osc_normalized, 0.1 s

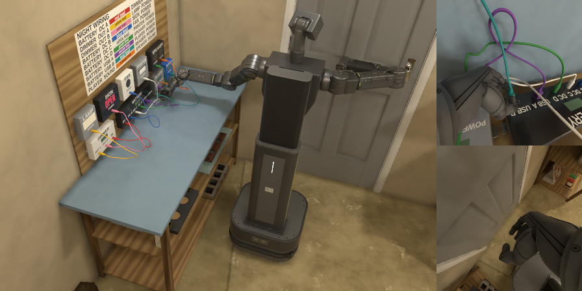R 464 -187 944, 34 62 -71, 21 -78 -58, 12, tips 14 22 91, 14 56 92, 6 37 63, -8 34 56, -18 33 50. L 92 784 843, -71 70 0, -1 0 100, 5, tips 15 -27 92, 15 -51 92, 6 -38 53, -9 -36 47, -18 -36 43. Base. Camera -1674 -212 2120, 73 25 -64, 34 -94 3

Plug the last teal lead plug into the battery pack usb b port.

[0.000, 0.000, 0.000, 0.000, 0.000, 0.000, 0.71, 0.000, 0.000, 0.000, 0.000, 0.000, 0.000, 0.000, 0.000, 0.000, 0.000, 0.000, 0.000, 0.000, 0.000, 0.000, -0.013, 0.001, -0.003, 0.000, 0.000, 0.000, 1.00, 0.000, 0.000, 0.000, 0.000, 0.000, 0.000, 0.000, 0.000, 0.000, 0.000, 0.000, 0.000, 0.000, 0.000, 0.000, 0.000, 0.000, 0.000]
